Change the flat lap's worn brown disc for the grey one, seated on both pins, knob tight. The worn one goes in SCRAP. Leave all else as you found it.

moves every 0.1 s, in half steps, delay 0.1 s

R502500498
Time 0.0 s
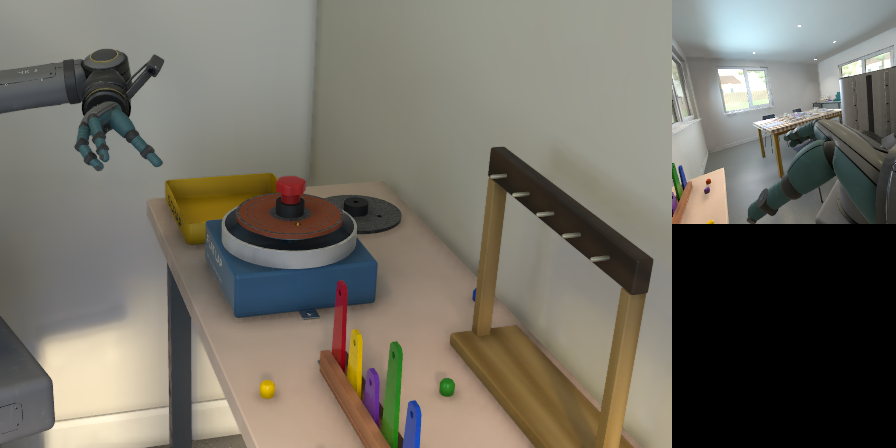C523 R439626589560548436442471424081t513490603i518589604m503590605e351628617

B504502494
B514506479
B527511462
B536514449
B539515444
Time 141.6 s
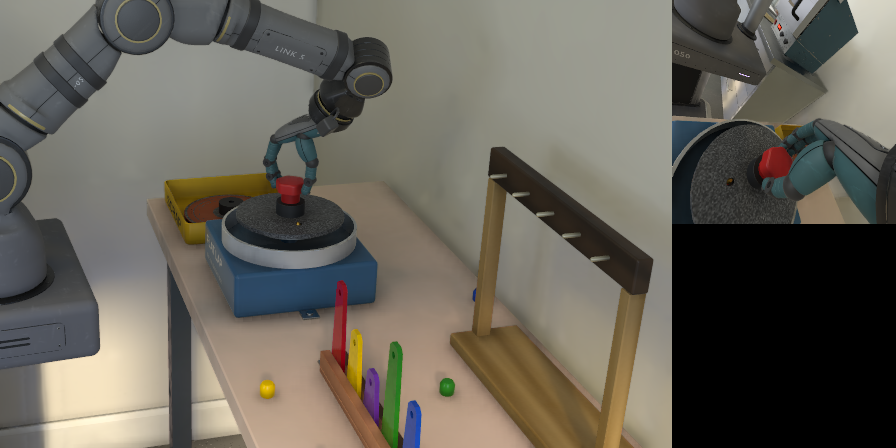C523 R491646622500600500420500560036t512515604i518564605m504563605e440579592

R500498500502594500500t504533489i500477494m500488497
R500498500502596500500t504534488
R500500500500596500500
R500500500500594500500
R500500500500594500500t506537486i498475492m500487496
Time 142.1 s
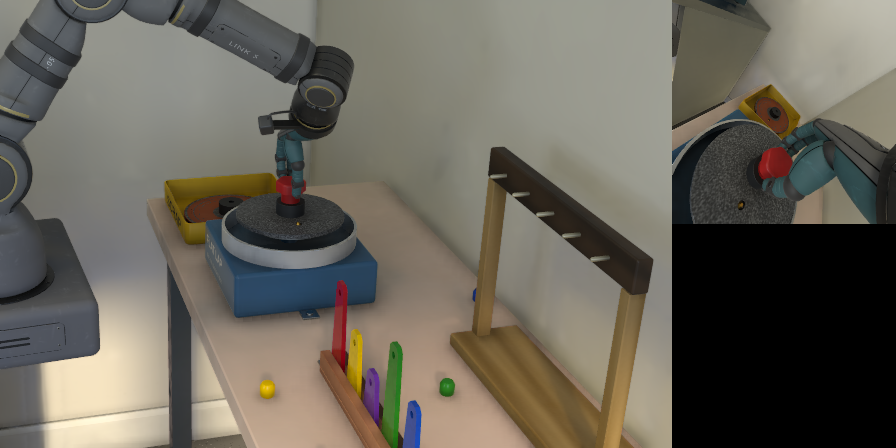C523 R491646622500600500481500598035t511515604i519563605m503562605e428569587

R500500500500594500500
R500500500500596500500
R500500500500596500500
R500500500498592500500
R500500500500582500500
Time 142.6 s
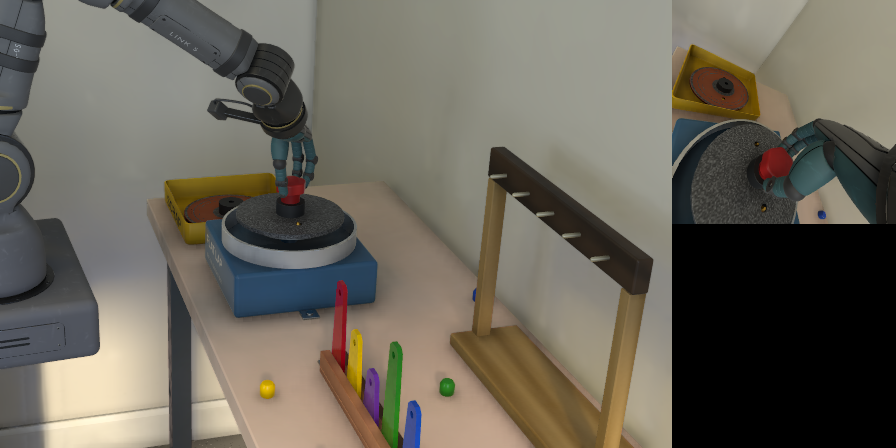C523 R491646622500600500553500585035t511515604i518563605m503562605e412562583

R500500500500570500500
R500500500500562500500
R500500500498556500500
R500500500498554500500
R500500500498552500500t508537485m501486495
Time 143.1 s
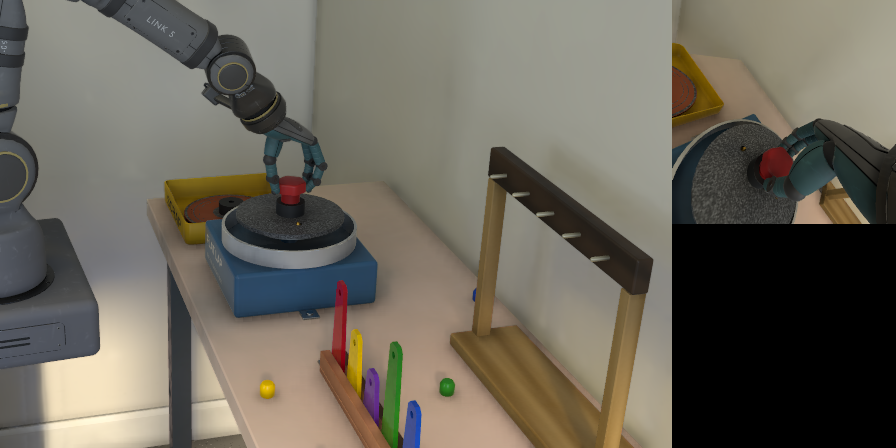C523 R491646622500600500590500543035t510515604i518563605m503562605e406561582

R500500500498552500500
R502500500498552500500
R502500498498554498500t512536486
R502498498498554498500
R502500498498554500500
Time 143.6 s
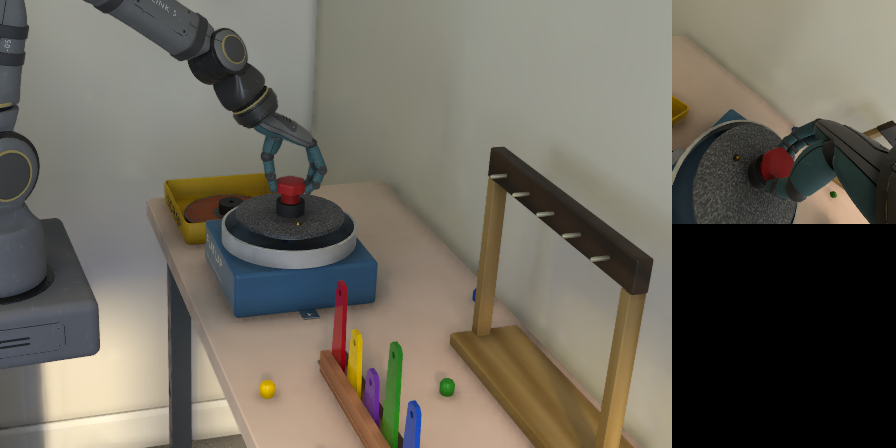C523 R491646623500600501600500504035t507516604i519563606m504563606e406561584

R502500498498554500500
R502500498496554500500t514536486
R500500500496554500500
R500500498498554502500t515537485i497474491
R500500498500546502500
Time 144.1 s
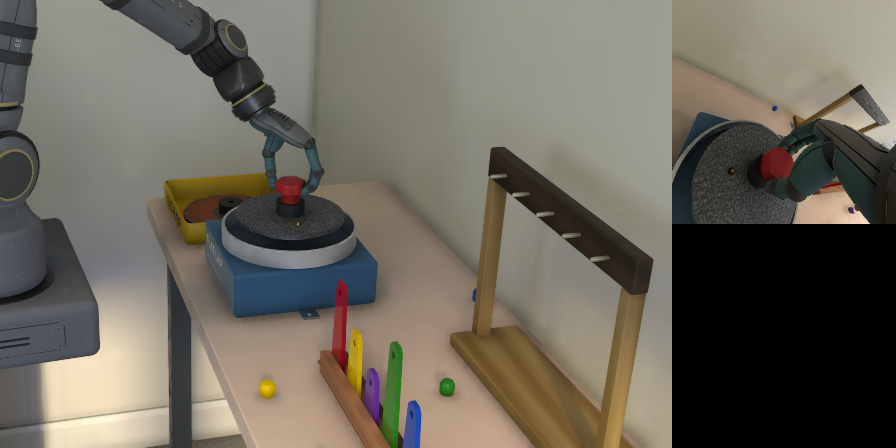C523 R491646623500600500594500465035t507516604i519563606m504563606e409562589

R500498498498534500500
R500498500498524500500
R500498500498522500500t514537485i500474492
R500500498498520500500
R500500498500520500500
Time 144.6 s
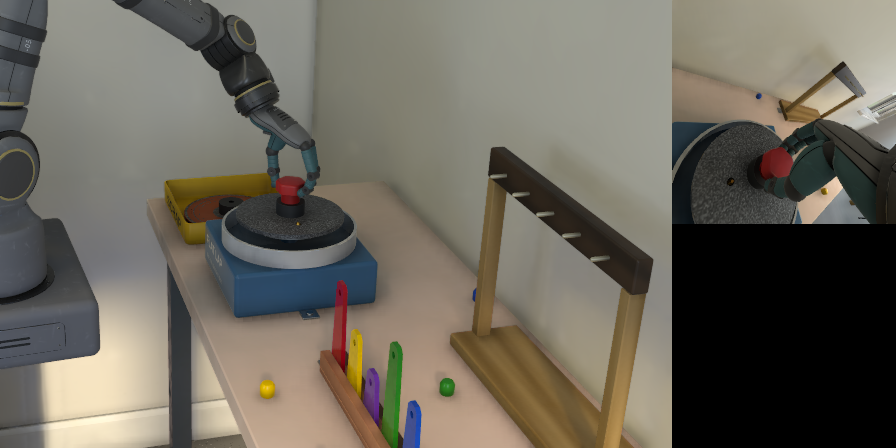C523 R491646623500600500582500443035t509516604i517563605m504563605e411564593

R500498500500520502500
R500500500500520502500t515537485i498474491
R500500500498520502500
R500498500498522500500t516537484
R500500500498522500500
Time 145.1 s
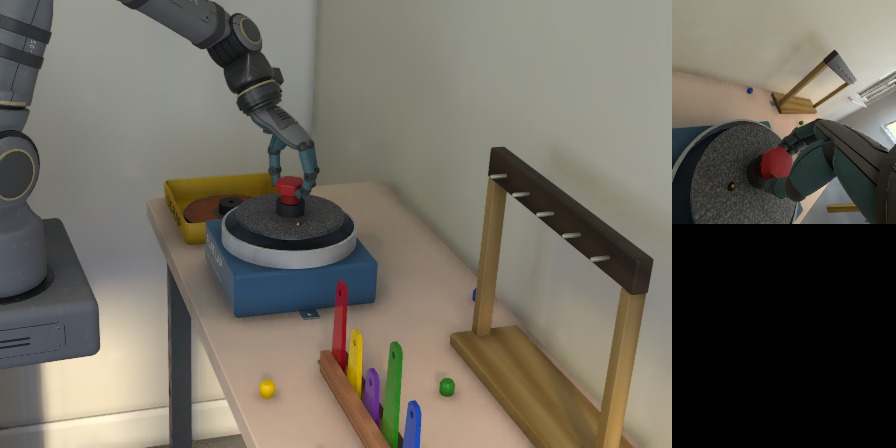C523 R491646622500600500574500432035t509516604i519563605m504563605e413565596

R500500500500522500500
R500498500500520502500t518537484e505508520
R500498500500522502500
R500500500498522500500
R500500500500498500500
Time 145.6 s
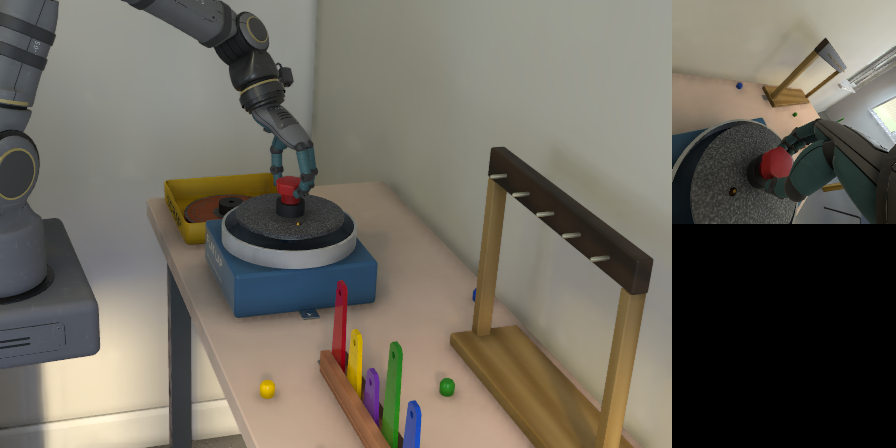C523 R491646623500600500564500423035t509516604i519563605m504563605e414566599

hold
hold
Rt518538484
hold
Rt513530490i498480494m499488496
